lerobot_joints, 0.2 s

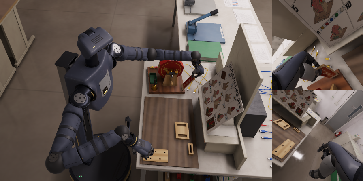R joints 73 82 -67 131 71 -66 37, 449 -293 324, 0 0 -100, 97 25 0, 46, tips 15 5 125, 15 88 125, 6 44 74, -10 40 66, -21 39 59. L joints 50 46 -29 60 37 -86 14, 588 532 183, -38 5 -92, -86 -39 33, 0, tips 15 -39 124, 16 -55 125, 6 -45 63, -10 -43 56, -22 -42 51. Torso joints 755. Base. Camera 620 -974 1535, -21 66 -73, 95 32 2
{"right_j1.pos": 73.1, "right_j2.pos": 82.3, "right_j3.pos": -66.8, "right_j4.pos": 130.7, "right_j5.pos": 71.4, "right_j6.pos": -65.8, "right_j7.pos": 36.8, "right_grip.pos": 48, "right_thumb_x.pos": 15.3, "right_thumb_y.pos": 5.3, "right_thumb_z.pos": 124.7, "right_index_x.pos": 15.4, "right_index_y.pos": 88.4, "right_index_z.pos": 125.4, "right_middle_x.pos": 6.0, "right_middle_y.pos": 43.8, "right_middle_z.pos": 74.3, "right_ring_x.pos": -9.9, "right_ring_y.pos": 40.3, "right_ring_z.pos": 66.0, "right_little_x.pos": -21.3, "right_little_y.pos": 38.9, "right_little_z.pos": 59.4, "left_j1.pos": 50.3, "left_j2.pos": 46.4, "left_j3.pos": -28.9, "left_j4.pos": 60.4, "left_j5.pos": 37.0, "left_j6.pos": -86.2, "left_j7.pos": 13.7, "left_grip.pos": 0, "left_thumb_x.pos": 15.0, "left_thumb_y.pos": -38.7, "left_thumb_z.pos": 123.6, "left_index_x.pos": 16.2, "left_index_y.pos": -55.0, "left_index_z.pos": 125.3, "left_middle_x.pos": 6.3, "left_middle_y.pos": -44.9, "left_middle_z.pos": 62.9, "left_ring_x.pos": -10.1, "left_ring_y.pos": -43.0, "left_ring_z.pos": 56.0, "left_little_x.pos": -21.8, "left_little_y.pos": -41.7, "left_little_z.pos": 51.2, "t1.pos": 754.5, "forward.pos": 0.0, "left.pos": 0.0, "turn_left.pos": 0.0}

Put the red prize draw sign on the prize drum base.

{"right_j1.pos": 73.1, "right_j2.pos": 82.3, "right_j3.pos": -66.8, "right_j4.pos": 130.7, "right_j5.pos": 71.4, "right_j6.pos": -65.8, "right_j7.pos": 36.8, "right_grip.pos": 48, "right_thumb_x.pos": 15.2, "right_thumb_y.pos": 4.7, "right_thumb_z.pos": 124.7, "right_index_x.pos": 15.4, "right_index_y.pos": 88.4, "right_index_z.pos": 125.4, "right_middle_x.pos": 6.0, "right_middle_y.pos": 43.8, "right_middle_z.pos": 74.3, "right_ring_x.pos": -10.0, "right_ring_y.pos": 40.4, "right_ring_z.pos": 66.1, "right_little_x.pos": -21.1, "right_little_y.pos": 39.5, "right_little_z.pos": 58.7, "left_j1.pos": 49.8, "left_j2.pos": 46.7, "left_j3.pos": -28.8, "left_j4.pos": 61.3, "left_j5.pos": 36.7, "left_j6.pos": -85.8, "left_j7.pos": 14.3, "left_grip.pos": 0, "left_thumb_x.pos": 19.1, "left_thumb_y.pos": -66.4, "left_thumb_z.pos": 110.1, "left_index_x.pos": 22.1, "left_index_y.pos": -26.4, "left_index_z.pos": 110.3, "left_middle_x.pos": 6.3, "left_middle_y.pos": -44.8, "left_middle_z.pos": 62.7, "left_ring_x.pos": -10.2, "left_ring_y.pos": -43.3, "left_ring_z.pos": 55.8, "left_little_x.pos": -21.3, "left_little_y.pos": -41.3, "left_little_z.pos": 51.6, "t1.pos": 754.5, "forward.pos": 0.0, "left.pos": 0.1, "turn_left.pos": 0.0}
